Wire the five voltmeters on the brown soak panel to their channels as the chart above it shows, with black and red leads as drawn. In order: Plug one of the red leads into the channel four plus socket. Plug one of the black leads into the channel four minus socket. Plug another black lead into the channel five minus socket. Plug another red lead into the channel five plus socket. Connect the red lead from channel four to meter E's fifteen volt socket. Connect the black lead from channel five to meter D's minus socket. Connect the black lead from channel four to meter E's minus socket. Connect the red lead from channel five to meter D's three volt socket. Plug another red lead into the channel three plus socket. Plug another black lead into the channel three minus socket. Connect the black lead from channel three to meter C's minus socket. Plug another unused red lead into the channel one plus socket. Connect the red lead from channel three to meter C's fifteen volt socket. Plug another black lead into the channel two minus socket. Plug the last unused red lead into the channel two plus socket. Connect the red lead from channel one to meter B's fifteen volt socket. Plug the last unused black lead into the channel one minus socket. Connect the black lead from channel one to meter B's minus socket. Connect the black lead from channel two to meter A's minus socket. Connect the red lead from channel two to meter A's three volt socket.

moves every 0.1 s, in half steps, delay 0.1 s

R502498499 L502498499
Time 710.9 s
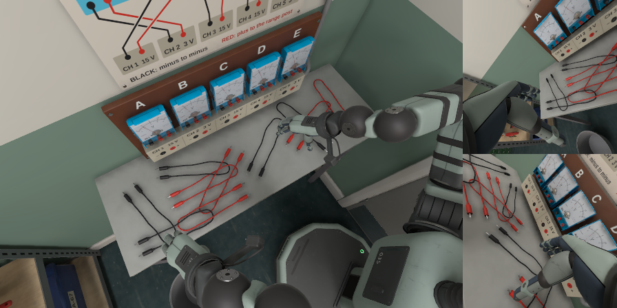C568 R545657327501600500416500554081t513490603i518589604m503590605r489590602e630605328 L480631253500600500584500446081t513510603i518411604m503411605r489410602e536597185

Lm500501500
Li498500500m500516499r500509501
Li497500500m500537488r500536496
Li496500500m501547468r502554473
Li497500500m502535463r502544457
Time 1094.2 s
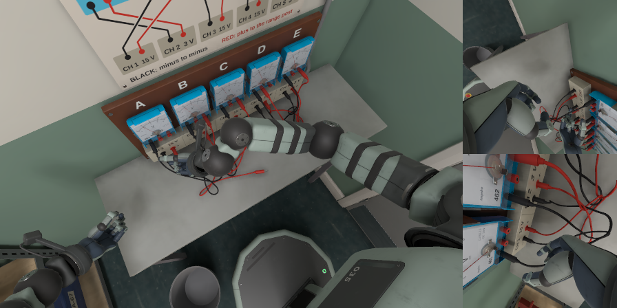C568 R455654309403522513524596514034t512508606i512573607m506536562r492534555e556628312 L432647275554505584506400502011t514477590i514444592m505464562r491466555e441603176

hold
Rt500496499
hold
R503496498t500501501i500498501 L508498497
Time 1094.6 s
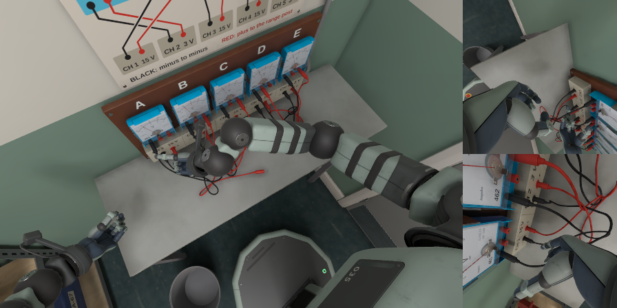C568 R455654309403522513524596514060t513490603i513588604m506536562r492534555e556628313 L432647275554505584506400502011t514477590i514444592m505464562r491466555e441603176

R506488494t500505501i500495501e496488505 L522498486502502503500
R510474489t500508501i500492498e493474511 L542500476504506510500
R514458484t500510497i500490493e488458519 L569504478508518521500
R519450481t500510494i500490489e487450520 L588512489515528531500
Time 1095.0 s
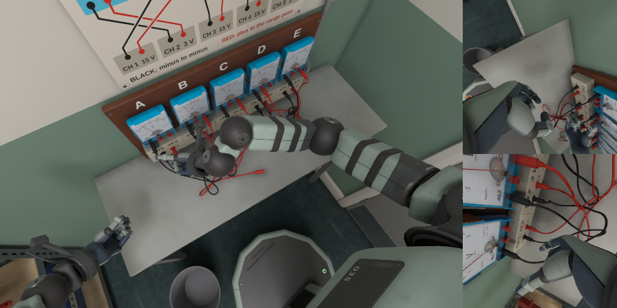C568 R456651307403522513524596514051t513495604i513580604m506536562r492534555e555626314 L437647271556506583511401499011t514477590i514444592m505464562r491466555e442603171

R522452486t500507494i500491489e492450521 L590516505517532539500
R528460492i500491493e499454522 L584518513518534540500
R538468497498498501500i501491497e516464525 L578518519518534540500
R549470502499498503500t499495490i501491499e533468534 L575520521517534539500
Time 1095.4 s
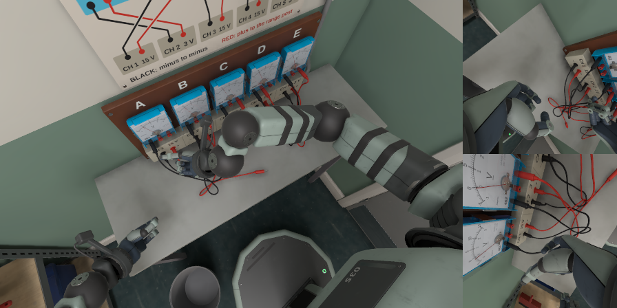C568 R461642305403522513524596514030t513509607i513567592m506536562r492534555e554616318 L456651272572514568536408482011t514477590i514444592m505464562r491466555e443604167

R556474507498496504500t499499488i501495499e545464538 L573518522517534539500e499522524
R561478511498496504500t500505491i501495500e559462541 L574518524518534540500e497526528
R563484514496496505500t501508494i501496500e569464539 L572518528518534540500e496526535
R563488517497496507500t501510497i500497500e577466536 L570520529518534540500
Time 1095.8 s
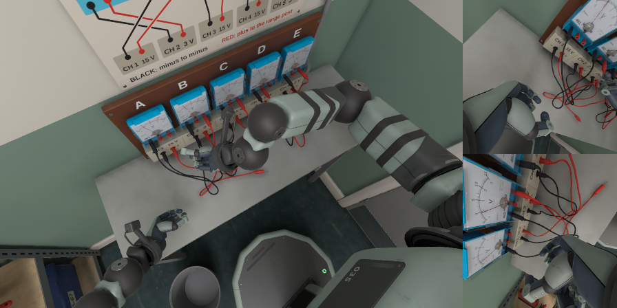C568 R472637306402519510520597513026t513509592i514559592m506536562r492534555e563609326 L471656276580528552553425459011t514477590i514444592m505464562r491466555e443608172

R563492517497494507500t501510499e582474529 L570522529518534540500
R564494519497494507500t501506500 L571522531518534540500
R562494520494494506500t500502499i501495498m500500499r500500499 L571522533517534539500
R562498520494494506500t500498500i500499500m499500500r500501500 L570522536517534539500
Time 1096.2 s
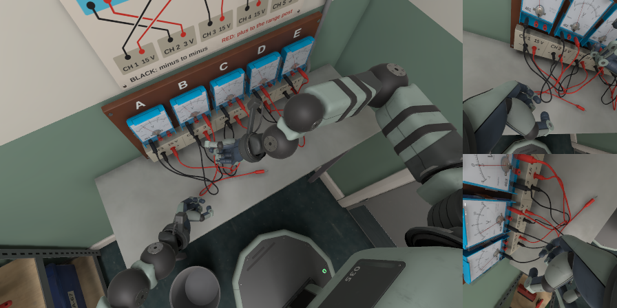C568 R485636310401515507516598511015t514519591i514557591m506536562r492534555e580603332 L486661282580546537558449437011t514477590i514444592m505464562r491466555e442613181

R562500523497494507500t500501500r500500501 L567524538518532540500
R562500523497494507500t500503500i500501501m500500501r500500501 L568526540518532540500e516534566
R562500523497494507500t500507498i501494498m500500499r500500499 L570530543518534540500e520536570
R560502521497496507500t500501500i500501500m500500501r500500499 L569532549518534540500e526534576
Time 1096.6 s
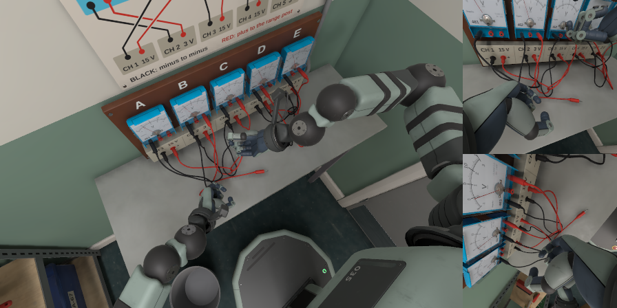C568 R498636315401511502511599508013t514521590i515555591m505536562r492534556e600604333 L500667291572564526552475418011t514477590i514444592m505464562r491466555e444619194

R562504523497496507500t500501500i500501500 L566540560517534539500e533534583
R558504520497494507500t500500501i499504501m500500501r500500501 L562544565517530534500
R547502518497496507500 L545542559512520526500
R534500512498496504500 L523534547507510515500
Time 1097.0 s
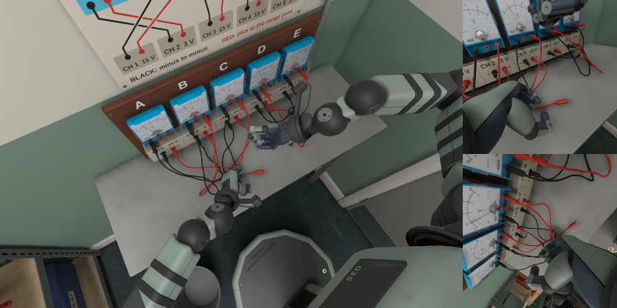C568 R510636320400506499506600506011t514523590i515556591m505536563r492534555e619603328 L513676303558579519535497407011t514477590i514444592m505464562r491466555e451626211

R517500504 L505518527
hold
hold
hold
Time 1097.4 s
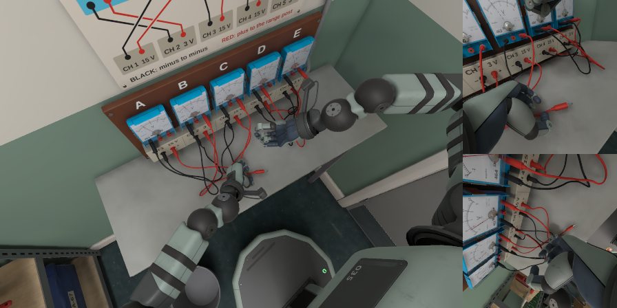C568 R513636321400505498505600505011t514523590i514556591m505536563r492534556e626601326 L514680309555581519533500406011t514477590i514444592m505464562r491466555e455628218

hold
hold
hold
R498498497 L498498497
hold
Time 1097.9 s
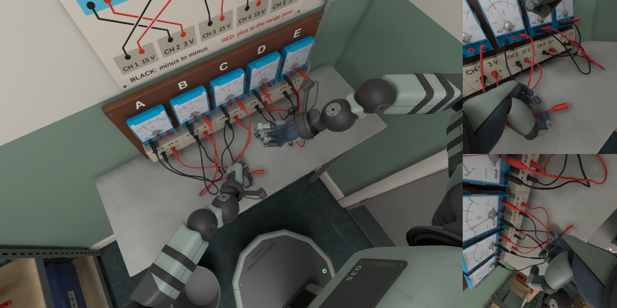C568 R513637321400505498505600505011t514523590i514556591m505536563r492534556e626601326 L514680309555581520533500406011t514477590i514444592m505464562r491466555e455628218

hold
hold
L526520515
L547538530503500501500
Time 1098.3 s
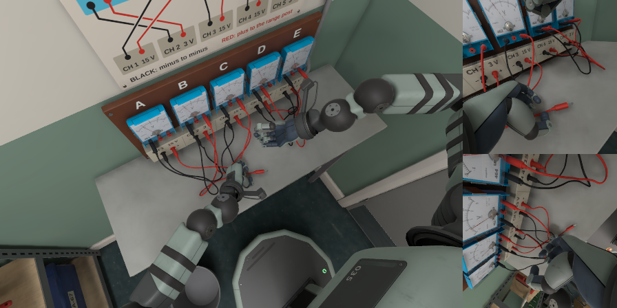C568 R513636321400505498505600505011t514523590i514556591m505536563r492534556e625601326 L514680308555581520533500406011t514477590i514444592m505464562r491466555e455628217

L543542523e539532528
L520532509e523524509
L508524497e513516501
L502516496
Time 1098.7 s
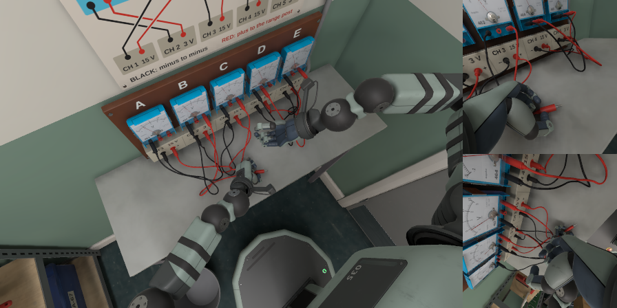C568 R513637321400505498505600505011t514523590i514556591m505536563r492534556e625602326 L521687313555581520533501406011t514477590i514444592m505464562r491466555e461633222

hold
Lt500500501
hold
Lt500501501
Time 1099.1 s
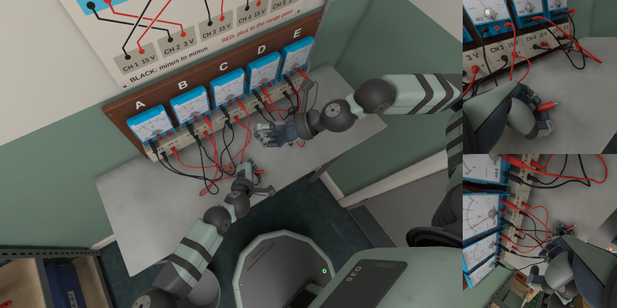C568 R513636321400505498505600505011t514523590i514556591m505536563r492534556e625602326 L521689313555581521533501406011t514477590i514444592m505464562r491466555e462634223

hold
Lt500501501
L501504494t500499501i500502500
Lt500496500i500505500
Li501505500
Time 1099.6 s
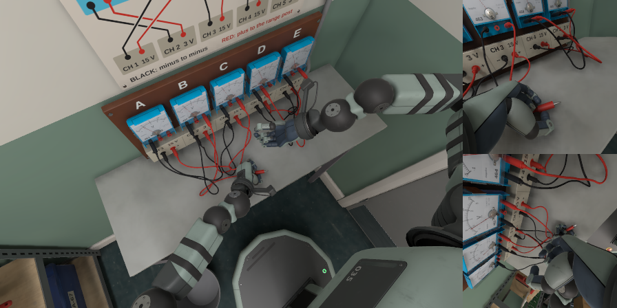C568 R513636321400505498505600505011t514523590i514556591m505536563r492534556e625602326 L521689313555581521533501406010t515477590i514444592m505464562r491466555e462634222

Lt500496500i501505500
Li501505500
Li500505500
Lt499503500i500505500
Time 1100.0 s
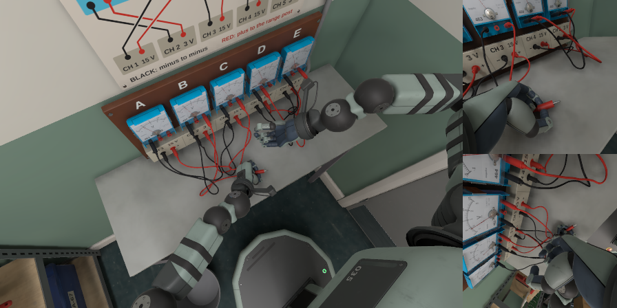C568 R513636321400505498505600505011t514523590i514556591m505536563r492534556e625602326 L522689313555581521533502406004t515473590i515450592m505464562r491466555e462634222

Lt499500500i500502499
Lt500496498i501505497m500500498r500500498
Lt500493497i501506496m500500497
Lr500500498
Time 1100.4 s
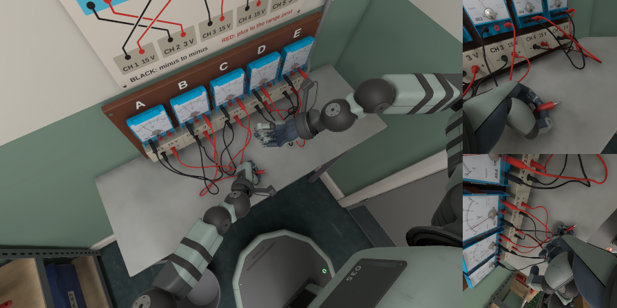C568 R513636321400505498505600505011t514523590i514556591m505536563r492534556e625602326 L522689313555581521533502406003t515473590i515453591m505464561r491466554e462634222

Lt500494498i501506497m500500497r500500498
Lr500500498
Lm500500497r500500498
Lr500500498
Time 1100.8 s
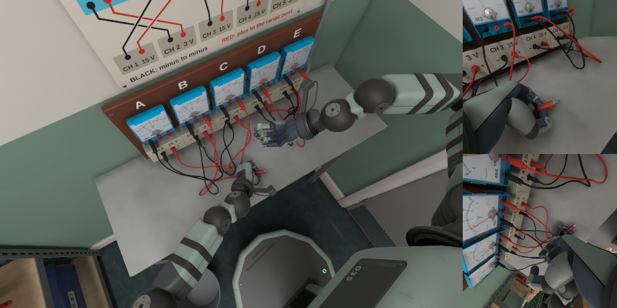C568 R513636321400505498505600505011t514523590i514556591m505536563r492534556e625602326 L522689313555581521533502406002t515473590i516453591m505463557r491466552e462634222

hold
R498498497 L503496489t501490496i502509495m500500498r500499498
R493498493 L505482471t502485493i503514492r500499498
R485498488 L501460450500496496500t502484492i503515491r500499498
R476504480 L487436430497488488500t501489494i501511494m500499498r500499498
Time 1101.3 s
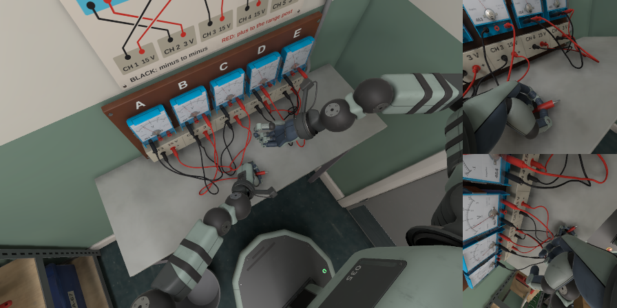C568 R513636321400505498505600505011t514523590i514556591m505536563r492534556e625602326 L522688311555581520533501406001t515472590i517453591m505463555r491465549e461633221

R469508477 L468424426493476481500t500492496i501508496r500499498e455478432
R469512477 L447428439489466471500t501490495i502510495
R470514479e460524508 L435438453488460465500t501487494i502511493
R470516479e462528507 L431448470487458464500t502486493i503513492
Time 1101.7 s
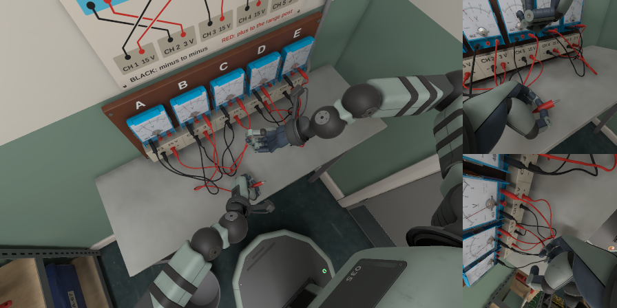C568 R507638317400505497505600505011t514523590i514556591m505536563r492534556e618605328 L516674297562574526547492412002t515472590i516454591m505462553r491464547e452629208

R470516479 L431456480485456465500t502484492i503514491
R471516480 L430462490485458465500
R473516479 L430468494487458464500t501489495i502510495
R473518479 L430470497487456464500t501492496i502507496
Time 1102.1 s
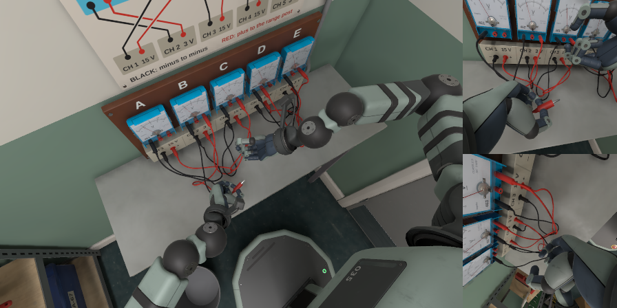C568 R501642313400505498505600505011t514523590i514556591m505536563r492534556e610609330 L502664293569560540566468432001t515472590i516454591m505462553r491464547e446622199

R475518483 L432472500488456465500e491484482
R482516486 L430474506488456465500
R490512492 L434478508487458464500
R497506495 L433478514487456464500
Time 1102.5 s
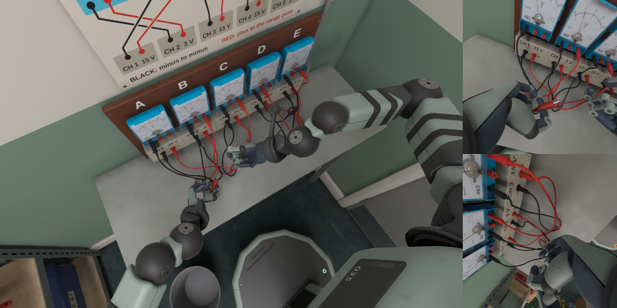C568 R495646310400505498505600505011t514523590i514556591m505536563r492534556e604613330 L487658294568546556572445458002t515472590i518453592m505462553r491464547e444618195

L434480516485456465500t501491496i499508495
L435482520486458466500
L436484526488458465500t502490495i499509495
L437488531488456465500t502488494i499511494e501492532
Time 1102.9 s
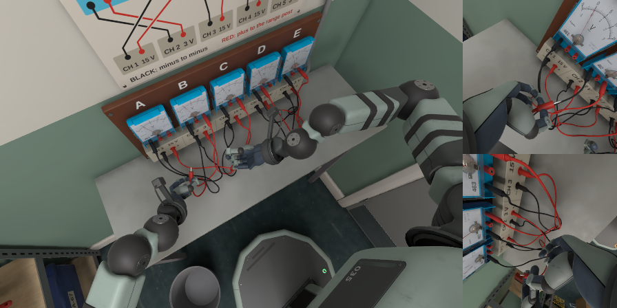C568 R495647309400505498505600505011t514523590i514556591m505536563r492534556e603614330 L472653298559536572563424487002t514472590i518454591m505462553r491464547e442613196

L438490541486456466500t502486493i499512492e505498546
L444498557486458466500t503485492i499513491
L456506565488464470500t503483491i501515490
L479512556494478483500t503482490i502516489
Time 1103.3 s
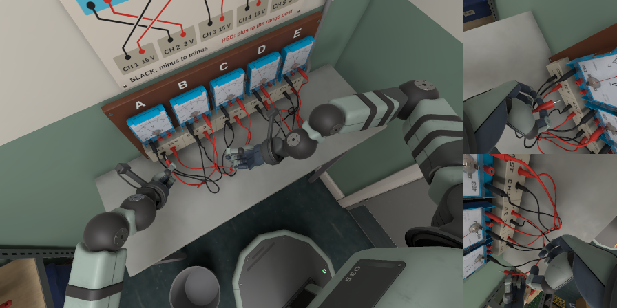C568 R495646309400505498505600505011t514523590i514556591m505536563r492534556e603614330 L458652308543531585542410512001t514472590i517454591m505462553r491464547e443612205

L496510538
L502504518500498500500
hold
Lt503483491i503515490
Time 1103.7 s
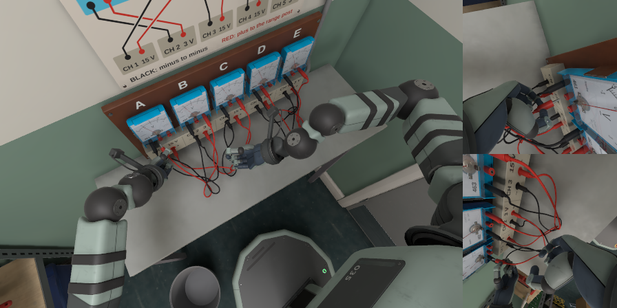C568 R495646309400505498505600505011t514523590i514556591m505536563r492534556e603614330 L456654317537530588533407518001t514472590i516454591m505462553r491464547e446611214

Lt502488494i502512494
L500500504497502499500t501492496i501508496
L501506516487510494500
L502506522482514490500t501491496
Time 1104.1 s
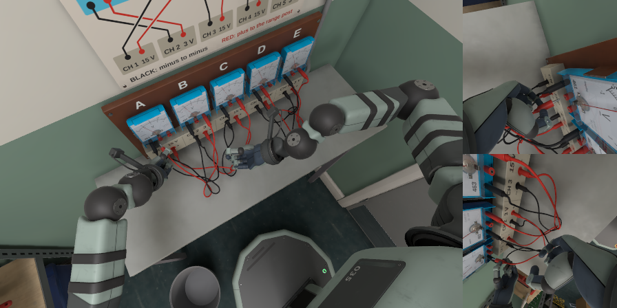C568 R495646309400505498505600505011t514523590i514556591m505536563r492534556e603614330 L455654317537531588532407519002t514472590i515454592m505462553r491464547e446611215

L503504517485510491500t501489495i502510494
L503502508492506495500t502487494i503512493
L502500499t502485493i503513492
Lt502489495i502510494
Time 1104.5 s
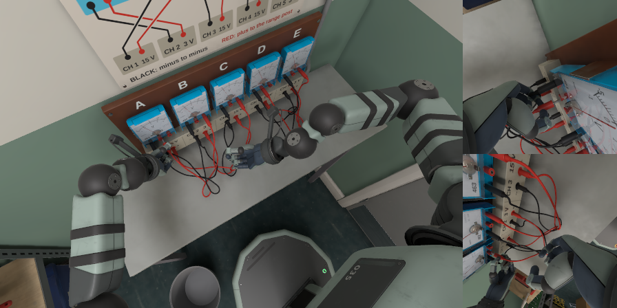C568 R495647310400505498505600505011t514523590i514556591m505536563r492534556e603614330 L456656321545537581529408526002t514472590i516454592m505462553r491464547e449607224

Lt502491496i502509495
hold
L501498497
L497498492
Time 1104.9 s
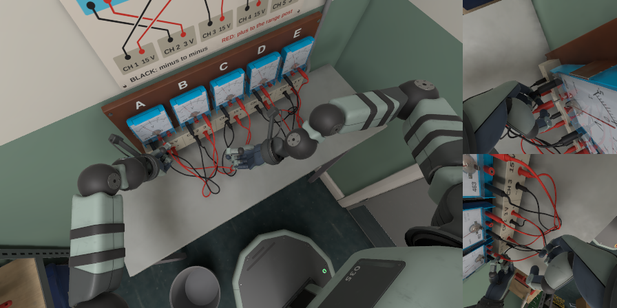C568 R495646309400505498505600505011t514523590i514556591m505536563r492534556e603614330 L456656320546537581529408526002t514472591i517454592m505462553r491464547e449607224

L495496492
L495496496
L497496502502498499500
L497498507506494494500
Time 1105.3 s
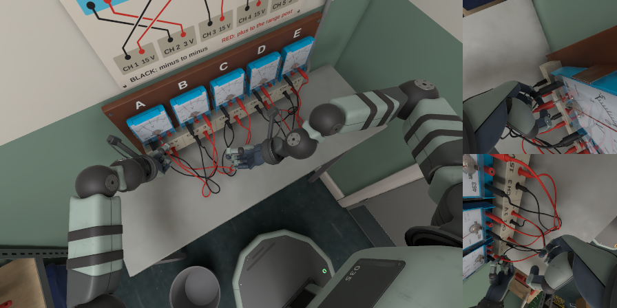C568 R495646309400505498505600505011t514523590i514556591m505536563r492534556e603614330 L455655320546537581529408526002t514472591i517454592m505462553r491464547e449606224

L497496507505490497500
L494494506502488511500t502489495i500510494
L494492509497488518500t503488494i501512493
L494492509499492513500t503486493i501514492
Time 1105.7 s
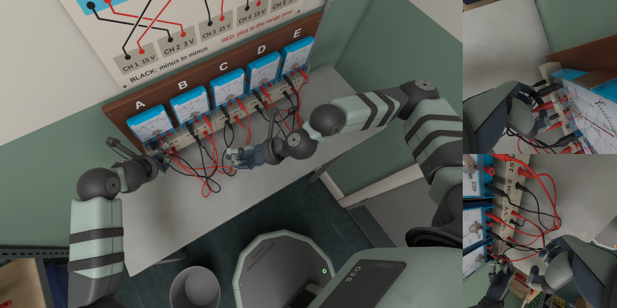C568 R495646309400505498505600505011t514523590i514556591m505536563r492534556e603614330 L454655320541536584528408526001t513472590i517453592m505462553r491464547e449607223

Lt504485492i502515490
L496494505501498502500t505483491i504516489
L496494505t505482490i504517488
hold
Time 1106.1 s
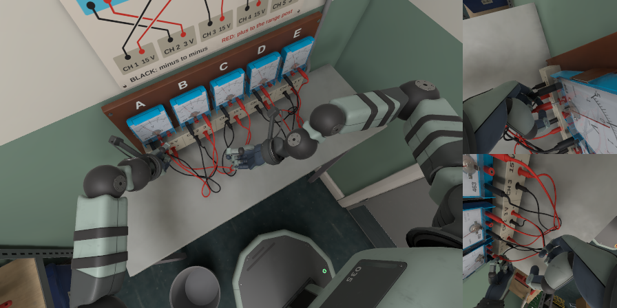C568 R495646309400505498505600505011t514523590i514556591m505536563r492534556e603614330 L454655321536539585532410528001t511471590i516454591m505462553r491464547e449607224

Li504517489
hold
L502496499
L506498491
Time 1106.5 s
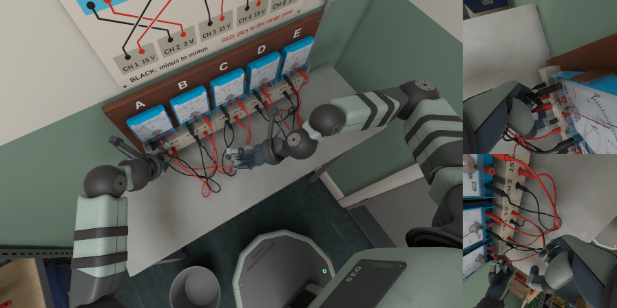C568 R495646309400505498505600505011t514523590i514556591m505536563r492534556e603614330 L454655321535539585532410528000t511471590i516454591m505462553r491464547e449607224

L508500490496500498500
L509502492489500493500t505485492i503514491
L507500496487500494500t504490495i502510495
Lt503491496i501509496
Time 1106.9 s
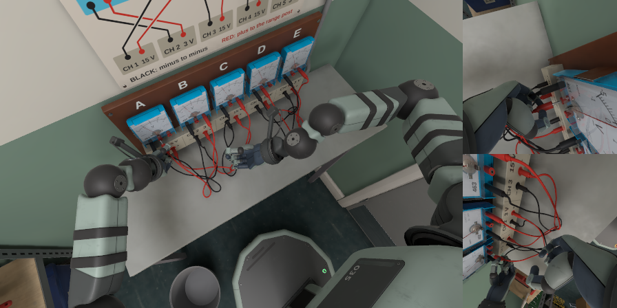C568 R494647309400505498505600505011t514523590i514556591m505536563r492534556e603614330 L455656320536541584530410531001t512471590i516454591m505462553r491464547e449606224

L503500498497500499500
Li502509495
L501498497
hold
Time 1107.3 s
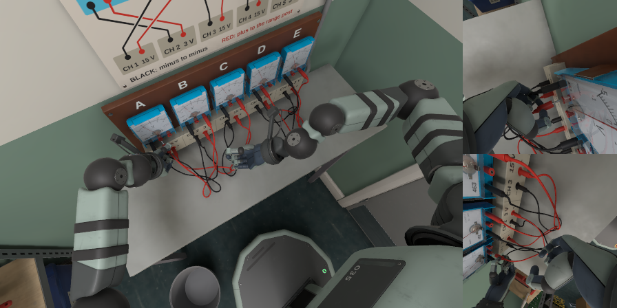C568 R495647309400505498505600505011t514523590i514556591m505536563r492534556e603614330 L456656320536544582529411535002t513472591i515453593m505462553r491464547e450605226

hold
hold
L502496499
L502494499
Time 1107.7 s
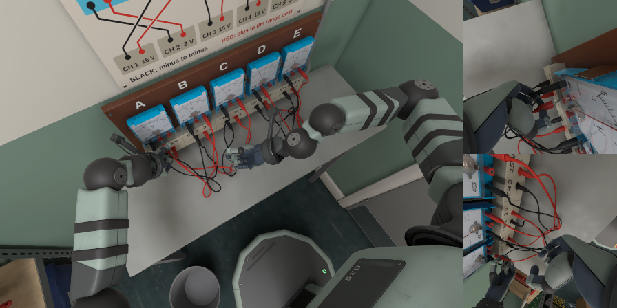C568 R495647309400505498505600505011t514523590i514556591m505536563r492534556e603614330 L455656320536544582529411535002t513472591i517453593m505462553r491464547e450605226

L498494501
L496496505502498499500
L494496506504496495500
L495496503507494496500
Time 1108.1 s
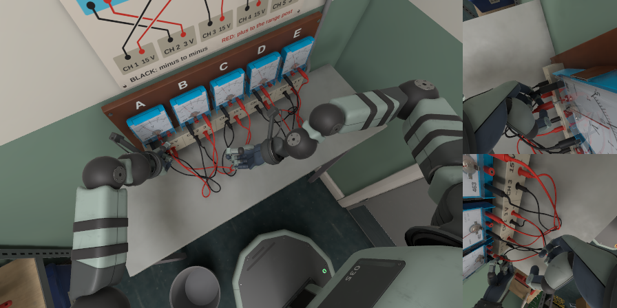C568 R495646309400505498505600505011t514523590i514556591m505536563r492534556e603614330 L455655321536543583528411534002t513472591i517453593m505462553r491464547e450605227

L493494504504490507500i501511494
L493494504497486518500t503488494i502512492e509500514
L496494505496490517500t503486493i502514491
L498496504t504485492i503515490
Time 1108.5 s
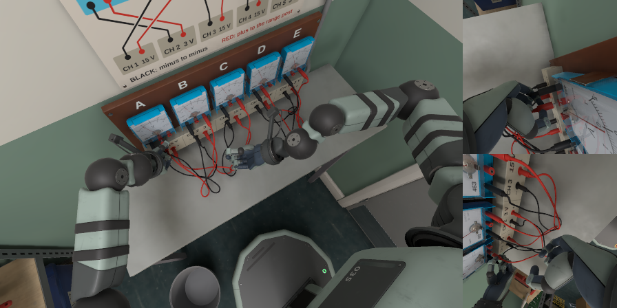C568 R495646309400505498505600505011t514523590i514556591m505536563r492534556e603614330 L454655321529544585530411535001t512472590i516453592m505462553r491464547e450605227

Lt504483491i504516489
Lt504482490i504517488
hold
L494496506498496508500
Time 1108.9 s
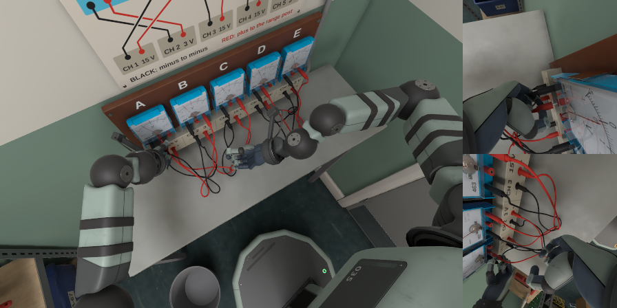C568 R495646309400505498505600505011t514523590i514556591m505536563r492534556e603614330 L454655322526545585532412537001t512472590i515454592m505462553r491464547e451605227

L491494513499492513500
L490492514504494502500
L488492515510496486500
L486492516516498476500
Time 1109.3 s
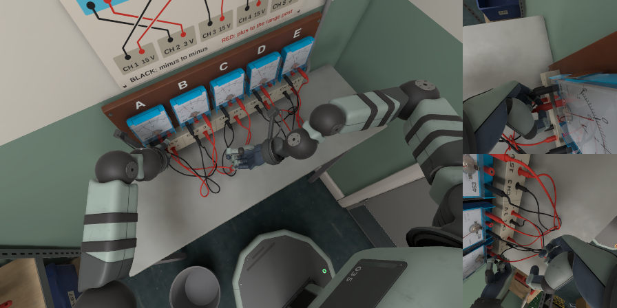C568 R495646309400505498505600505011t514523590i514556591m505536563r492534556e603614330 L453655323522547586534414538001t511471590i515454592m505462553r491464547e451605229

L486492518515500479500
L487492520505500497500
L489490516496500512500
L489490516497498514500
